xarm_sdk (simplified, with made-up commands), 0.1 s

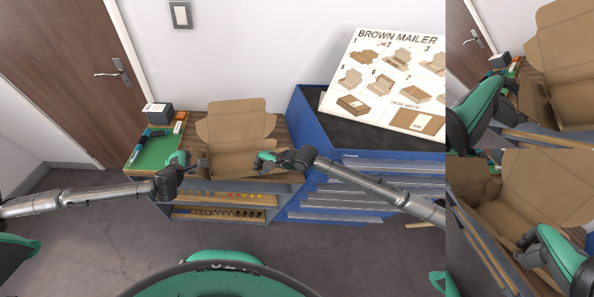R 446 -122 818, -11 18 -98, 90 43 -2, 0, tips 16 39 123, 21 52 125, 4 50 124, -12 46 121, -28 50 109. L 437 151 859, 34 -20 -92, -86 -45 -23, 39, tips 14 -20 124, 24 -75 125, 6 -74 125, -10 -41 66, -21 -39 60. Base. Head 3 45. Camera 110 5 1350, 65 4 -76, 5 -100 0
right.set_servo_cartesian([446.2, -122.5, 818.0, -178.8, -11.9, 115.0])
right.set_gripper_position(0)
right.move_thumb(15.5, 38.8, 123.4)
right.move_index(21.1, 52.1, 125.1)
right.move_middle(4.4, 50.1, 123.8)
right.move_ring(-11.6, 46.3, 120.7)
right.move_little(-27.8, 50.1, 109.3)
left.set_servo_cartesian([436.8, 150.9, 859.4, -166.2, -19.1, -67.1])
left.set_gripper_position(349)
left.move_thumb(14.1, -20.1, 124.0)
left.move_index(23.6, -74.9, 125.4)
left.move_middle(5.8, -74.2, 125.5)
left.move_ring(-9.6, -40.5, 66.1)
left.move_little(-21.4, -39.1, 59.8)
base.move(0.0, 0.0, 0.0)
head.move(3.1, 45.3)

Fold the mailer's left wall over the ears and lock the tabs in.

right.set_servo_cartesian([444.1, -123.7, 810.8, -178.0, -11.9, 115.1])
right.move_thumb(14.6, 69.0, 108.3)
right.move_index(18.2, 25.0, 109.0)
right.move_middle(4.4, 46.7, 122.5)
right.move_ring(-11.2, 43.7, 119.4)
right.move_little(-27.6, 50.9, 109.3)
left.set_servo_cartesian([441.6, 132.3, 858.9, -169.5, -19.2, -73.5])
left.set_gripper_position(339)
left.move_thumb(16.1, -21.7, 124.0)
left.move_middle(5.8, -74.3, 125.5)
left.move_ring(-9.6, -40.8, 66.2)
left.move_little(-21.3, -39.2, 59.8)
base.move(0.0, -0.1, 0.0)
